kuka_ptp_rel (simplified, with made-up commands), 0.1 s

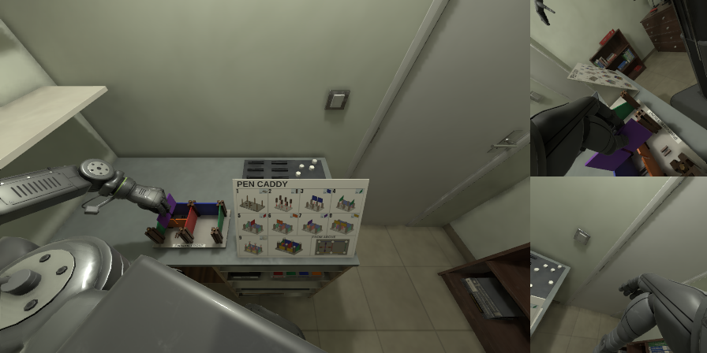R joints -22 135 45 93 111 -69 35, 526 -264 567, 0 0 -100, 100 0 0, 81, tips 13 -10 103, 18 89 104, 3 90 105, -11 90 102, -24 88 86. L joints 83 113 -111 106 132 -59 -100, 262 454 166, 5 -6 -100, -34 94 -7, 0, tips 13 -33 104, 19 -45 105, 6 -44 105, -9 -36 47, -18 -35 42. Torso joints 931. Base. Head 23 49. Camera 124 32 679, 61 26 -75, 39 -92 0

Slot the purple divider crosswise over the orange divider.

L: PTP_REL {A1 0.12, A2 -0.98, A3 -1.85, A4 -0.90, A5 0.72, A6 1.30, A7 -1.43}
L: GRIP(0.2)
